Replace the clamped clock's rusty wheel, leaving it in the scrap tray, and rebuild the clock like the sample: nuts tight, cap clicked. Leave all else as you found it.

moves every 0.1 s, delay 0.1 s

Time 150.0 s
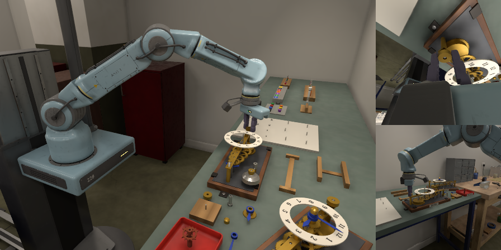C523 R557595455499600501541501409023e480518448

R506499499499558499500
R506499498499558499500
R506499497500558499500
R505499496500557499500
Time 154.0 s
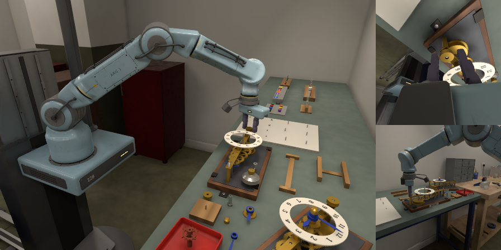C523 R556595455500600500568500427034e479516446

R497500493500446501500
R499500492499447501500
R500501492500448500500
R501501493500448500500
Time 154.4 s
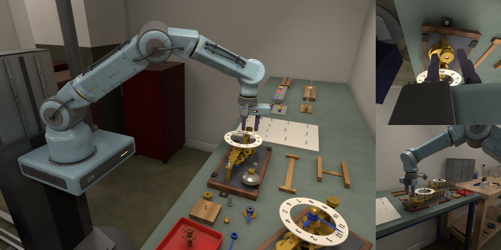C523 R554594452500600500600500499034e479516439

R503500494500452500500
R504500498500468500500
R503500500500488500466
R502500502
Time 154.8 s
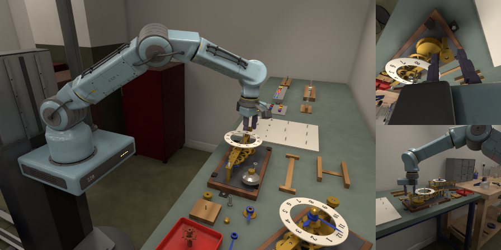C523 R556595450500600500579500561034e479518434

hold
hold
hold
hold
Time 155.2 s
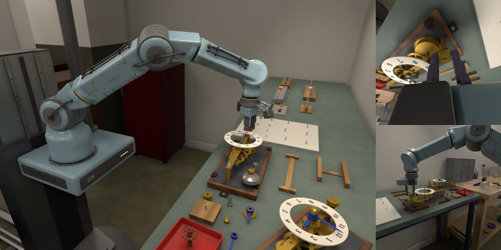C523 R556595451500600500578500562023e480519434

R500500500500503500500
R499500502500520500500
R498500504500540500500
R499500505501550500500
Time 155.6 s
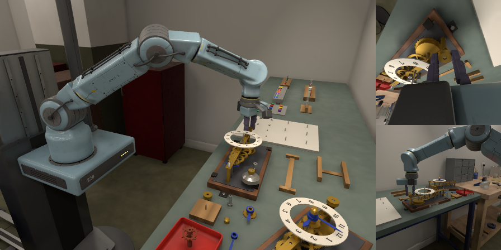C523 R556595451500600500585500552023e480519435

R500500505500553500500
R501500505500553499500
R502500505500555499500
R503500505500555499500
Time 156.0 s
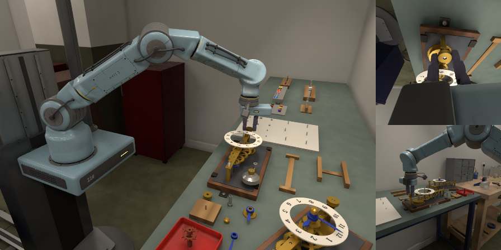C523 R555595453500600500597500477023e479517441

R504500504500554499500
R505500503500554499500
R506499502499555499500
R506499501499555499500
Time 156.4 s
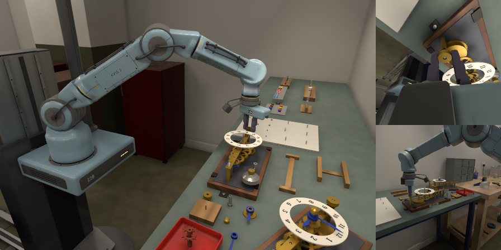C523 R557595455500600501549501413023e480517447

R506499500499557499500
R506499499500557499500
R506499497500557499500
R505499496500558499500
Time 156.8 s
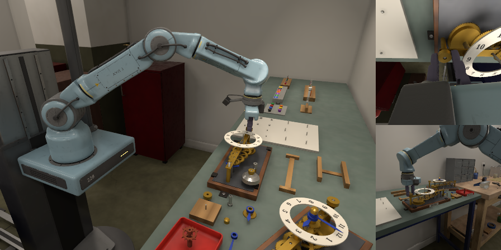C523 R559595455500600500467500405023e481519453

R505499495500558499500
R504499495500558500500
R502499494500557499500
R501499494500559499500
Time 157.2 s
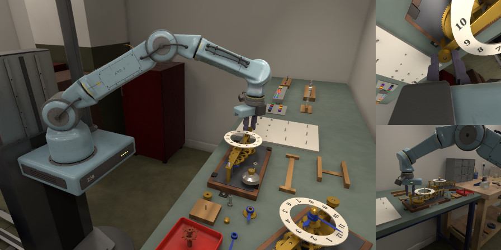C523 R561595454500600500407500463023e483522458

R500499494500558499500
R499499494500558499500
R497498495500558499500
R496498495500559499500
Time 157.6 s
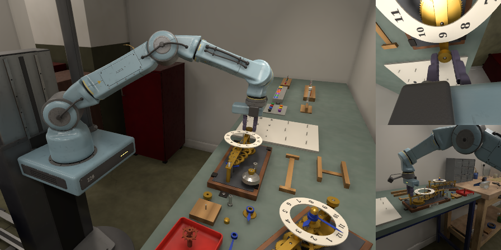C523 R561595451500600500412500547023e483524463

R495498497500558499500
R496498498500551499500
R498498499500528499500
R499498500500510499500
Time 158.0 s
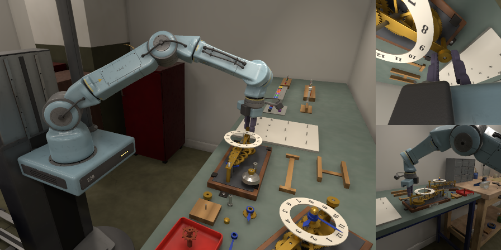C523 R559595450500600500475500597023e482525469

R500498500
hold
R500498499500500500511
R501498497
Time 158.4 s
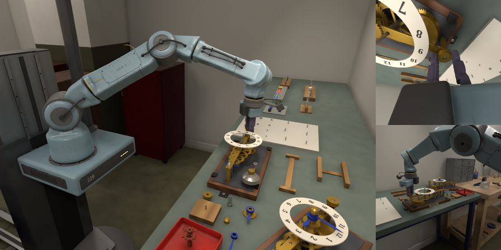C523 R559595450500600500484500599023e482525470

R502499497500492500500
R504501499499471500500
R506501502499452500500
R506500504500443501500
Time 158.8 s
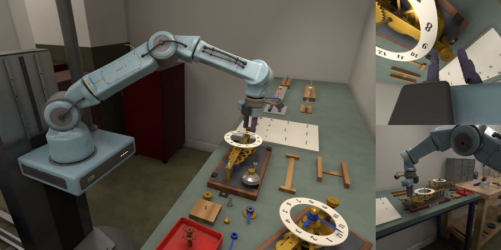C523 R560595449500600500457501590034e483525468

R506501505500442501500
R504501507500442501500
R502500508500442501500
R501500508500442500500
